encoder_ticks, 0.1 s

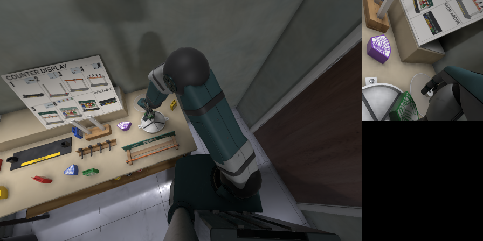R joints -45 40 112 -9 -13, 449 396 83, 10 -9 -99, 57 82 -2, 39, tips 15 9 124, 15 84 125, 6 43 74. Torso joints 672. Base. Head 2 62. Camera 4 176 804, 47 2 -88, 4 -100 0
1539,2505,3325,1944,1902,39,15,9,124,15,84,125,6,43,74,672,0,0,2048,2075,2753

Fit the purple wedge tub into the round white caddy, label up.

1536,2501,3324,1951,1917,39,15,10,124,15,85,125,6,44,74,672,0,0,2048,2075,2752
